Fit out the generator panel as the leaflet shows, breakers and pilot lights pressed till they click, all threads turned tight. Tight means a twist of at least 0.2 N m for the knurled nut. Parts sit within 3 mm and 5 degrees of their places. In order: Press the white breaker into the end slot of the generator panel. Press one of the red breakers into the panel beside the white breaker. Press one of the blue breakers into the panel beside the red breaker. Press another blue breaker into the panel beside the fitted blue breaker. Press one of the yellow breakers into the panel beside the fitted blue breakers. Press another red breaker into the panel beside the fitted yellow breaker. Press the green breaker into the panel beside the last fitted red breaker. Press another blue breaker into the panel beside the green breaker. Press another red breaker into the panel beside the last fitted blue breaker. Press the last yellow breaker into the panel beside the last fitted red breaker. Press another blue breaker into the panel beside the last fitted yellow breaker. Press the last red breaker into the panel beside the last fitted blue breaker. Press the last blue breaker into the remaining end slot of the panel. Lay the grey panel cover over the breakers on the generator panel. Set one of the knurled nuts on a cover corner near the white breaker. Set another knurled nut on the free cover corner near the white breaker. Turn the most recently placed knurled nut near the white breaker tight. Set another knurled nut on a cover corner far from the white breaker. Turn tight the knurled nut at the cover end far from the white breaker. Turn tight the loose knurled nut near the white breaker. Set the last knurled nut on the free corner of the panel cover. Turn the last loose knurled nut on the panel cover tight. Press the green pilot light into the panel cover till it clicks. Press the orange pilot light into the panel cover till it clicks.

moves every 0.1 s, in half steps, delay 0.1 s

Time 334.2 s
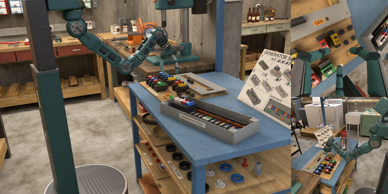C519 R533610669519590460440478423063t500461652i535520653m465520652e463594659

R480498640494508498500
R480498640496508499500
R480500634496506499500
R480506619499506498500
R485514598499504498500
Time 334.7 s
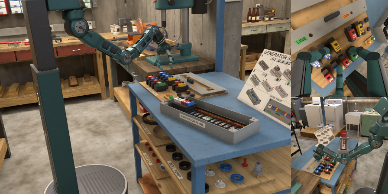C519 R528610704516588455434476429063t500461652i535520653m465520652e461585680

R491524564
R496526534
R498518512
hold
R500502500
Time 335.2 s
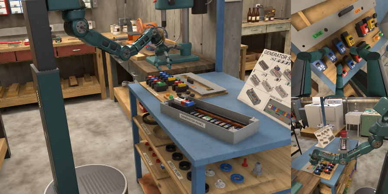C519 R527615713517588455434476429063t500461652i535520653m465520652e459582685

R500500500500500500500
hold
R500502500
R501512498500502500500
R499524498
R499536498500502500500
R501542498
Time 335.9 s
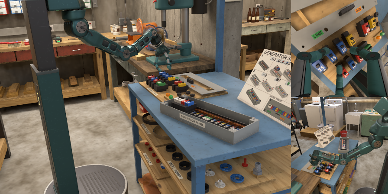C519 R527618713516588454433476430063t500461652i535520653m465520652e458583684

R500536500
R500524500500500500500
R500512500
hold
hold
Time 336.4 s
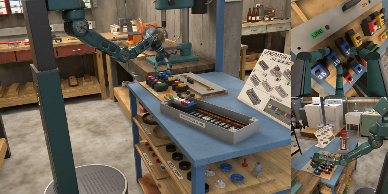C519 R527625713516587454432476430063t500461652i535520653m465520652e458584684

Rt500510500m509495500
hold
hold
Rt500504500m505497500
Rt500506500m507496499
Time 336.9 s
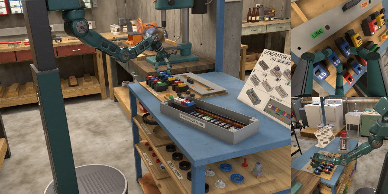C519 R527625713516588454433476430053t500469653i535520653m472516653e458584684

Rt500507499m509495498
Rt500509498m511493497
Rt500510496m513492495
Rt500511495m515491494
Rt500511494
hold
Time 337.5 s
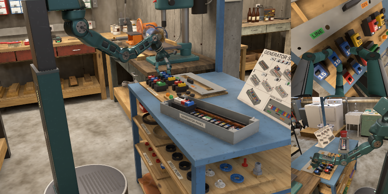C519 R527625713516588454433476430051t500470652i535520653m473516653e458584684

hold
R500474500
R500444500
R502406501
R502382494
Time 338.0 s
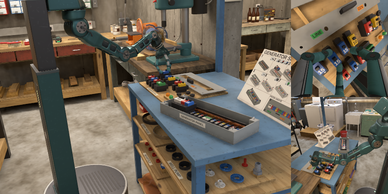C519 R527615713516588454433476430051t500470652i535520653m473516653e459582685

R507388463
R513416424500498500500
R520456389498496501500
R524482369498494501500
R524498361499494502500
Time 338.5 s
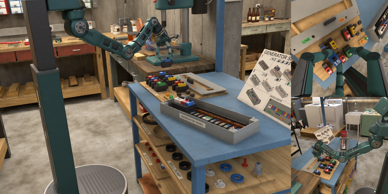C519 R530596692517587455435476428051t500470652i535520653m473516653e465582677

R523500363500492500500
R523500363500492500500
R523500363499492502500
R525500363499492502500
R525500363498492499500
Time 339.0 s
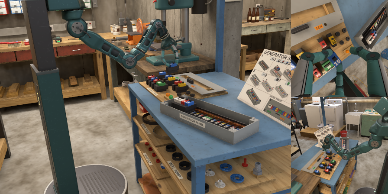C519 R537597656520588457441476423051t500470652i535520653m473516653e470589655

R523500365498492499500
R523498365499492502500
R523498365500492500500
R523498363500492500500
R523500363500490500500
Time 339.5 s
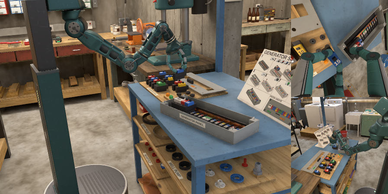C519 R543597621524588458447475419051t500470652i535520653m473516653e473588633

R525498363500490500500
R523498365500492500500
R522498367498494499500
R523500365498494499500
R522504367500494500500
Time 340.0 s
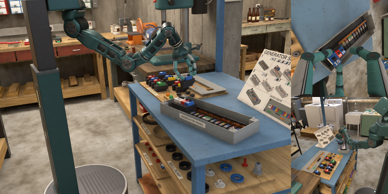C519 R550597585526587459453475416051t500470652i535520653m473516653e475579612

R520526381501494498500
R516552400501494498500
R509576442
R504582480
R501574504498500499500
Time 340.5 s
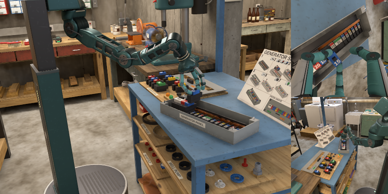C519 R553611564528588461456476414051t500470652i535520653m473516653e473574601

R500550506
R501524504
hold
R500500500
hold
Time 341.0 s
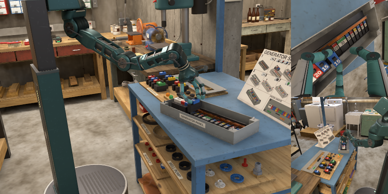C519 R553618565528587460456475414051t500470652i535520653m473516653e472577602

R499500504
R495504511499500504500
R490512518498502506500
R491518514498502506500
R496520507
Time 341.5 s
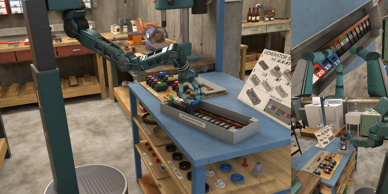C519 R552620567525588459456473415051t500470652i535520653m473516653e472579604

R499520502
R500524500
R500526500
R498530501t500501501m502499499
R498534501t500501503m503498499
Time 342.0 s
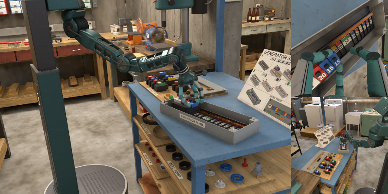C519 R552623567526587459455473415051t500470651i535520653m473516653e471579605

R498536501t500502504m505497499
R498528501m508495498
R498518499t500500503m511493498
R499508498t500499502m515491496
R499502498
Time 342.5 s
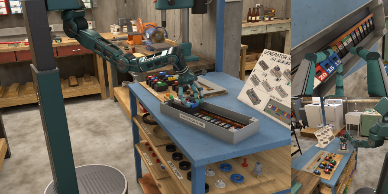C519 R552623567526588460456474414051t500471655i535520653m471516654e471580604

R498502499
R498502499
Rt500500495m505497497
Rt500496495m505497496
Rt500496497m504498497
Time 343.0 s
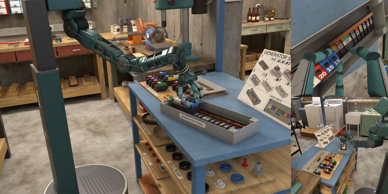C519 R551623567525588459456473414053t500467652i535520653m473516653e471580604

Rt500500502m501499500
Rt500502504m499501502
Rt500501503i501501500m498501501
Rt500499502i502501500
Rt500497501i503502500m498501500
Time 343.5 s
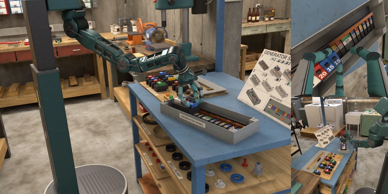C519 R551623567525588459456473414055t500468655i536521653m470517654e471580605

R501500498t500493500i505503500m495503500
R501478498t500486498i508505500m494504499
R500454506t500488497i505503500m496502499
R495438542499502498500t500496498i501501500
R489442584499504498500t500503500i498499500
R484464619498506499500t500504500i497498499m501500499
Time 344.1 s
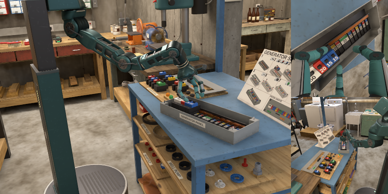C519 R551613573526588459455473415072t500456652i542524653m465520653e472582609

R482484633496508499500t500503500i496498500
R480498638496508499500t500502500i496498500
R480500638497510497500i496498500
R480500638497510497500i496498500
R482500639497510497500i497498500
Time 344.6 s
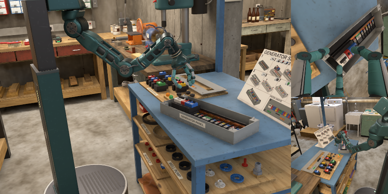C519 R546610607525586455448472419064t500461653i537521652m466520652e468593630

R482500639497510497500
R482500639497512497500
R480500638497512497500
R481498636497510497500
R481498636497508497500
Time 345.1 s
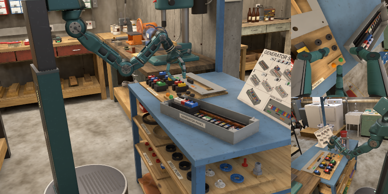C519 R541610643522583450440471426062t500461653i534520652m466520652e465595651

R483498637497508497500
R483500637497508497500
R482500633499508498500
R483508616499506498500
R486514592499504498500
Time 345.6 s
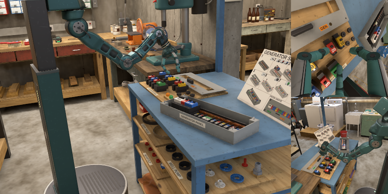C519 R537609678520582446433471431062t500461653i534520652m466520652e463589671

R492524560
R496528532500502500500
R498520512
hold
hold
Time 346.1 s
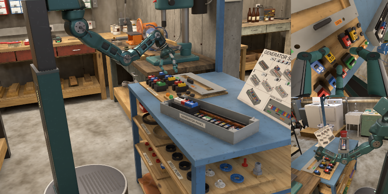C519 R535615690519581444432470433062t500461653i534520652m466520652e461588675

hold
R500510500
R501522498
R501536498
R501542498500498500500
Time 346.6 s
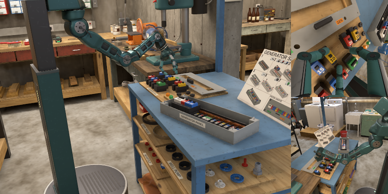C519 R535619690520581445432471433062t500461653i534520652m466520652e460589675

R500536500
R500524500
R500512500
hold
hold
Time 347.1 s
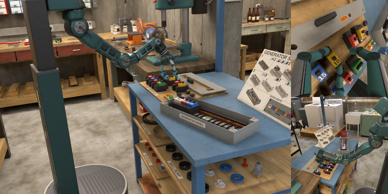C519 R535624690520581445432471432062t500461653i534520652m466520652e459591674

Rt500510500m509495500
hold
hold
Rt500504499m504497500
Rt500506499m507496500
Rt500508498m509495499
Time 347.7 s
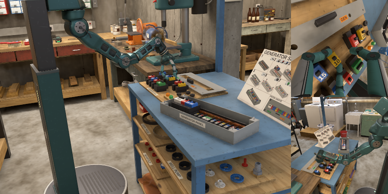C519 R535624690520581445432471432052t500468653i534520652m472516653e459591674

Rt500510497m511494498
Rt500511496m512493496
Rt500512496m513492495
hold
hold
R500472500
